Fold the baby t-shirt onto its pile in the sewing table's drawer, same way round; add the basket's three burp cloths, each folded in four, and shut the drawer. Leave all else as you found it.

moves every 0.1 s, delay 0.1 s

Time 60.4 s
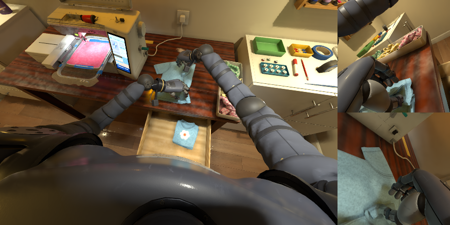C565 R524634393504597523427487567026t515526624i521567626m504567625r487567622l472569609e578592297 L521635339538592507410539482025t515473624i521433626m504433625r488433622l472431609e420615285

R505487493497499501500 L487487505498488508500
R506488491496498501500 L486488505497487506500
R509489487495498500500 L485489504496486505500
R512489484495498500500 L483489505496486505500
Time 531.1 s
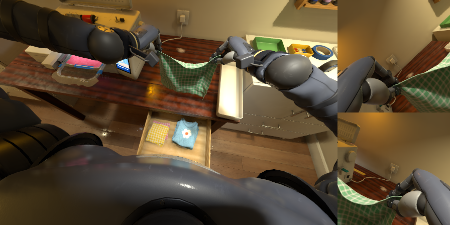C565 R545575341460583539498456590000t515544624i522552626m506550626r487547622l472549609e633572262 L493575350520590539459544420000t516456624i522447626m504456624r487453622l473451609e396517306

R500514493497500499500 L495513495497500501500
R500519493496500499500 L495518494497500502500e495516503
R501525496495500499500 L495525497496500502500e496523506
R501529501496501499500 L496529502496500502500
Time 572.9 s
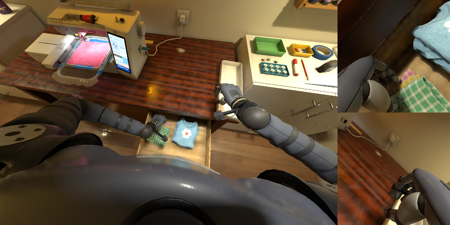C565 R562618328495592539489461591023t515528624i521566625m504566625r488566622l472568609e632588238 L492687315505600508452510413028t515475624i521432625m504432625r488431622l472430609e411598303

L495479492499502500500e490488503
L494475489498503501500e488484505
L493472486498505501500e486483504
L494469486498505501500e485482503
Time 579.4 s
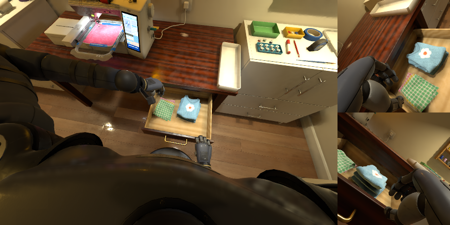C565 R543667281504582557506443582023t515528624i521566625m504566625r488566622l472568609e605608197 L489625331500600500430500428028t515475624i521432625m504432625r488431622l472430609e394553311

R498532485503500500500
R499530496
R501525504
R501519507
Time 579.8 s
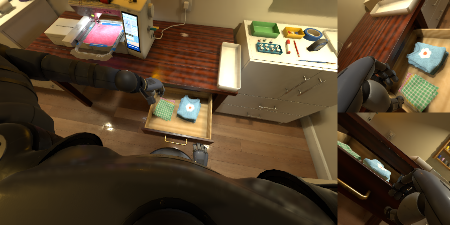C565 R542680276504579561506439579023t515528624i521566625m504566625r488566622l472568609e599611197 L489625331500600500430500428028t515475624i521432625m504432625r488431622l472430609e394553311

R501513506
R501506504
hold
hold
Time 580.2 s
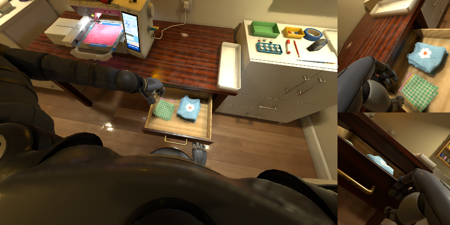C565 R543685278505580560506439579023t515528624i521566625m504566625r488566622l472568609e597614200 L489625331500600500430500428028t515475624i521432625m504432625r488431622l472430609e394553311

hold
R501500502
R501500505
R501500509
R502500511
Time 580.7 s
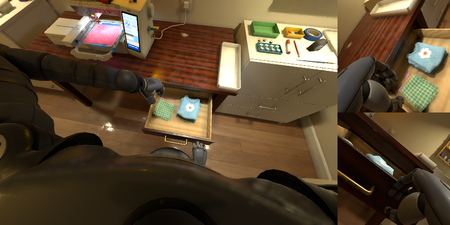C565 R543685280505580560506440580023t515528624i521566625m504566625r488566622l472568609e597614200 L489625331500600500430500428028t515475624i521432625m504432625r488431622l472430609e394553311

R503500514
R504500519
R505500524
R506500526m500504502
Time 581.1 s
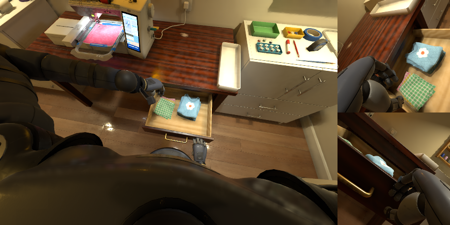C565 R544685286505580560506439579021t515528624i521566625m504562624r488566622l472568609e597615203 L489625331500600500430500428028t515475624i521432625m504432625r488431622l472430609e394553312

R506500526m500505502
R505500526m500506502
R505500527
R506500527m499506502
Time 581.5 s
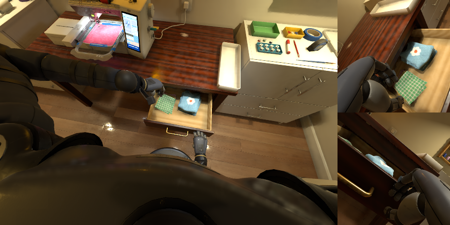C565 R546685297505580560506440579021t515528624i521566625m504563625r488566622l472568609e597617208 L489625331500600500430500428028t515475624i521432625m504432625r488431622l472430609e394553311

R506500526m499507502
R506500526
R506500527
R506499527m500507502
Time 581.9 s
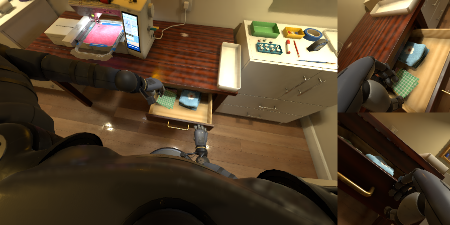C565 R548685307504580560506440579022t515528624i521566625m504564625r488566622l472568609e596619213 L489625331500600500430500428028t515475624i521432625m504432625r488431622l472430609e394553311

R506499526
R506499526e500503518
R506499527
R506499527
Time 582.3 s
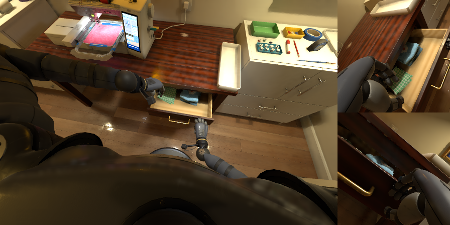C565 R550685318505580560506440580022t515528624i521566625m504565626r488566622l472568609e596620219 L489625331500600500430500428028t515475624i521432625m504432625r488431622l472430609e394553311

R506499526
R506499526m499506501
R506499527
R506499527
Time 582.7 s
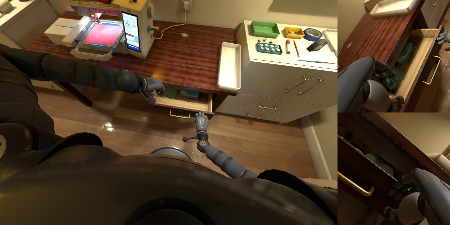C565 R552685329504580560506440580022t515528624i521566625m504565625r488566622l472568609e594622226 L489625331500600500430500428028t515475624i521432625m504432625r488431622l472430609e394553311

R506499527
R506499526
R506499526
R506499526
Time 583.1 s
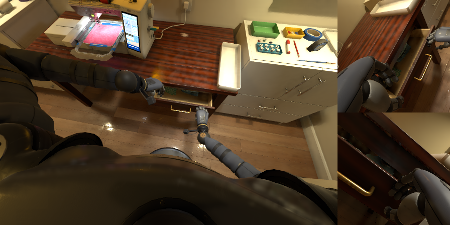C565 R554685339504580560506440580022t515528624i521566625m504565625r488566622l472568609e592623233 L489625331500600500430500428028t515475624i521432625m504432625r488431622l472430609e394553311

R507499526
R507499526
R506499524m499506501
R505499521
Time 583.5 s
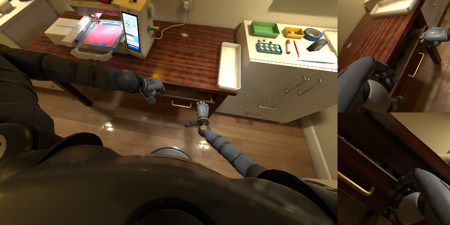C565 R556685350504580560506440580022t515528624i521566625m504565625r488566622l472568609e590623241 L489625331500600500430500428028t515475624i521432625m504432625r488431622l472430609e394553311

R505499518
R504499515
R504499511
R503499509
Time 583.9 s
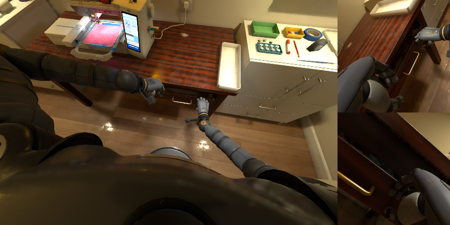C565 R557685356504580560506440580023t515528624i521566625m504566625r488566622l472568609e588623247 L489625331500600500430500428028t515475624i521432625m504432625r488431622l472430609e394553311

hold
Rm500504501
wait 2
R501500502m500503502
R501500503
R501500504
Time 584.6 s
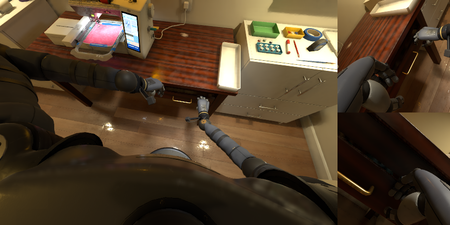C565 R557685358504580560506440579023t515528624i521566625m504567626r488566622l472568609e588622248 L489625331500600500430500428028t515475624i521432625m504432625r488431622l472430609e394553311

R501501506
R502502507
R502503507m500502500
R502503506
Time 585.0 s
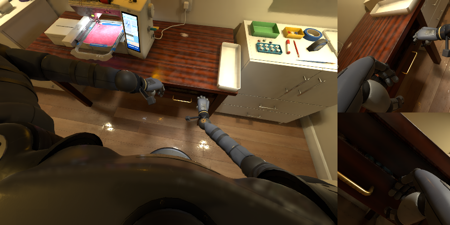C565 R558685360505579561506439579023t515528624i521566625m504567626r488566622l472568609e587622250 L489625331500600500430500428028t515475624i521432625m504432625r488431622l472430609e394553311

R501502506
R501502506
R501502506
R501501505
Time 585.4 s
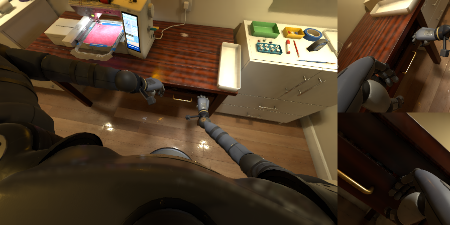C565 R558686362505579561506439579022t515528624i521566625m504566626r488566622l472568609e586622252 L489625331500600500430500428028t515475624i521432625m504432625r488431622l472430609e394553311

R501501504m500502500
hold
Rm500504501
hold
